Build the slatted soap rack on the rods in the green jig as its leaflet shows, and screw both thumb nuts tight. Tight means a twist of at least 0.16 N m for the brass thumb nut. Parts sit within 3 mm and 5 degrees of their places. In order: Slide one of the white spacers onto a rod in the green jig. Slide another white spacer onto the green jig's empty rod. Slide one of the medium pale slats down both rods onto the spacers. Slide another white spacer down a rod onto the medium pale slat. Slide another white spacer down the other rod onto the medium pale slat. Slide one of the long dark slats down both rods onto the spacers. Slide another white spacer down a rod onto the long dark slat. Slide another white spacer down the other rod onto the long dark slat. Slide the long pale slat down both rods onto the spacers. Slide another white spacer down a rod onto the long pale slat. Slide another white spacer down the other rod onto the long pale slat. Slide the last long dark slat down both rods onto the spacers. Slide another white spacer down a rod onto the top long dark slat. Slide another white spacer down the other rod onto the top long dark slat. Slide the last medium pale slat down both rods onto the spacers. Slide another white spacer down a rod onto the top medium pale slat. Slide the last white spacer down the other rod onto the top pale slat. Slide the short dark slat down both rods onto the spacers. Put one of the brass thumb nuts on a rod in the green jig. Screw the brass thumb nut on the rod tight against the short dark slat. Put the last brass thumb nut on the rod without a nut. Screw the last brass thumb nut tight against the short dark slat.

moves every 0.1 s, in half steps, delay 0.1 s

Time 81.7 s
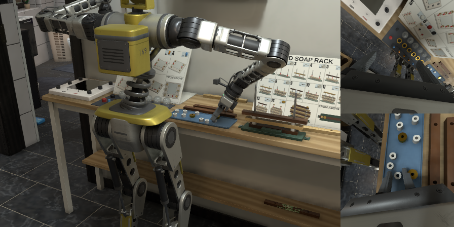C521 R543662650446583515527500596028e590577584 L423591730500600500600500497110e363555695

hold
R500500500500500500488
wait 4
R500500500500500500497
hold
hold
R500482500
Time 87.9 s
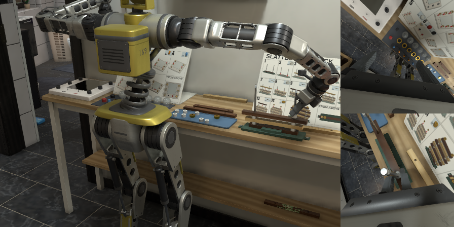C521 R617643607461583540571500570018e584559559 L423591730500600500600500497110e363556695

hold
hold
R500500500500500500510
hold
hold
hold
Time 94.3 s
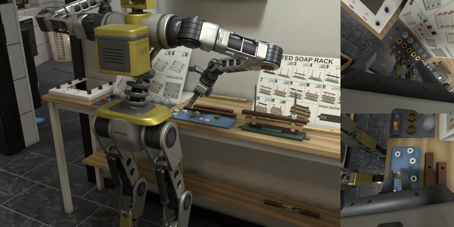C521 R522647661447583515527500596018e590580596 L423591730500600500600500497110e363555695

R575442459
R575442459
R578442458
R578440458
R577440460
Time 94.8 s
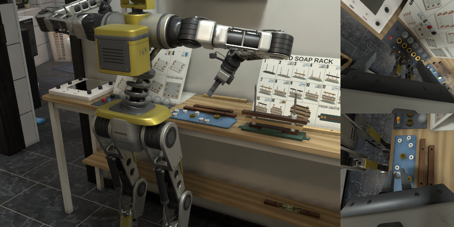C521 R541632651446583515527500596018e591568578 L423591730500600500600500497110e363555695

R577442460
R578442458
R578442458
R580444459
R580454459
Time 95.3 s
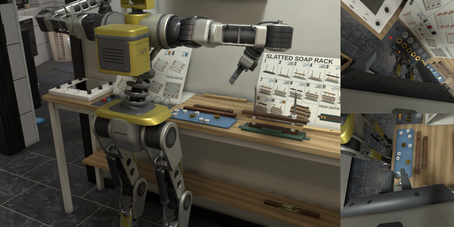C521 R565614638446583515527499596018e584557559 L423591730500600500600500497110e363555695

R581468457
R583490456
R581510457
R563518467
R540514479
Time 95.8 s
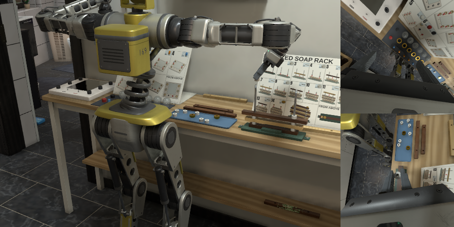C521 R585611627446583515527500596018e582555555 L423591730500600500600500497110e363555695

R519508491
hold
hold
hold
hold
R488500503
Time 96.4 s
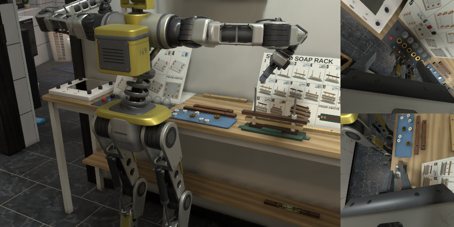C521 R589613625446583515526500596018e582555556 L423591730500600500600500497110e363555695

R478502505
R473502507
R475502506
R482502505
R489502504
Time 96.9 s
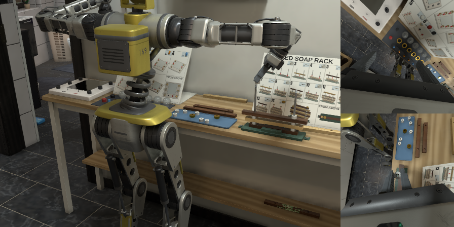C521 R583613627446583515526500596018e582555555 L423591730500600500600500497110e363555695

R497506501
R500510500
R500512500
R500512500
R500508500
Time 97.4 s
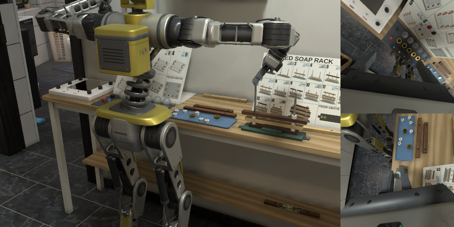C521 R582615627446583515526500596018e582555555 L423591730500600500600500497110e363555695

hold
hold
R500520500
R500544500
R500572500
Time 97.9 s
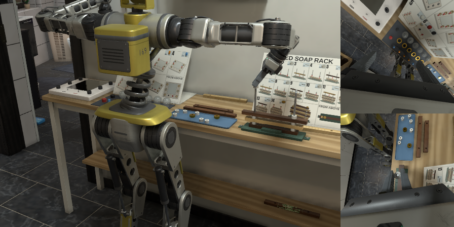C521 R582619627446583515526500596018e582555556 L423591730500600500600500497110e363555695

R500592500
R500596500
R500584500500500500500
R501556498
R501528498
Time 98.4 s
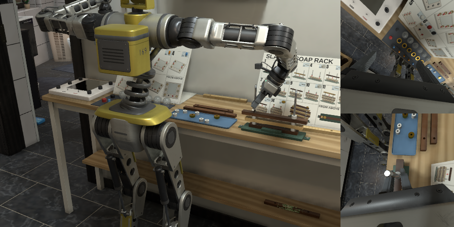C521 R582642627446583514526500597018e586560562 L423591730500600500600500497110e363555695

hold
hold
R500500500
hold
R500500500500500500510
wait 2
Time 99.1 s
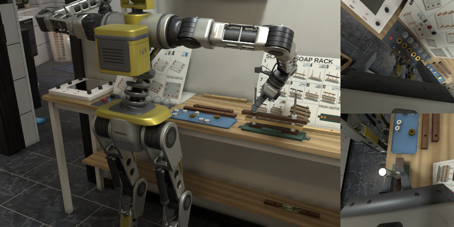C521 R582644627446583515526500596024e586561563 L423591730500600500600500497110e363555695

hold
R502498501
R512492497
R528488495
R552488497499502497500
R575492505497506492504
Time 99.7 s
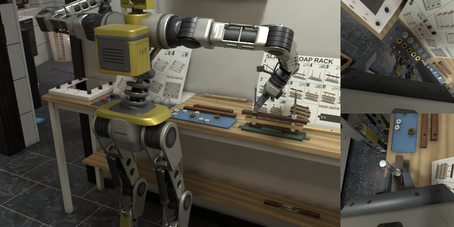C521 R585643627446583515526500596028e586561563 L423591730500600500600500497110e363555695

R591504517495508487500
R601514528493510481500
R605520530494512480500
R605522525494512480500
R599524503492512479500
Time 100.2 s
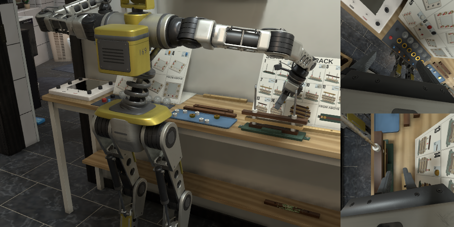C521 R613645632460590515535500594032e590568576 L423591730500600500600500497110e363555695

R593524478492512479500
R588524452492512479500
R579524437491512481500
R558520445492510483500
R538514464496506489500
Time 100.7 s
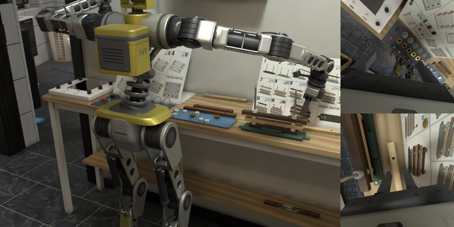C521 R635651623476596511545500589032e591571581 L423591730500600500600500497110e363555695

R519506482498502495500
R506502496
hold
hold
hold
R501510498
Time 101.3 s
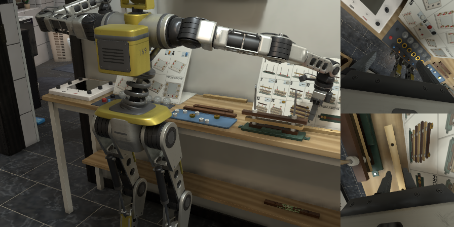C521 R640652619481598510547500588032e591572581 L423591730500600500600500497110e363555695

R501522498
R502534501498500499500
R503542499
R503540499
R503532499
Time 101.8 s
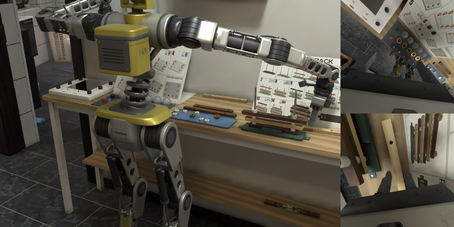C521 R640659618482598509547500588032e591576585 L423591730500600500600500497110e363555695

R500522500
R500514500
hold
hold
hold
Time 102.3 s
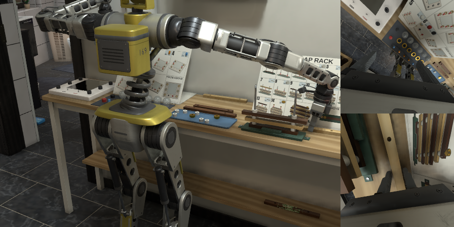C521 R640665618482598509547500588032e590580589 L423591730500600500600500497110e363555695

R500500500500500500480
hold
hold
hold
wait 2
R500482500
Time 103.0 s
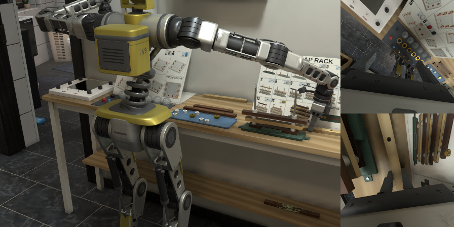C521 R640665618482598509547500588023e590580588 L423591730500600500600500497110e363555695

R500462500
R496438500
R488420501
R473412501500502500500
R454414504
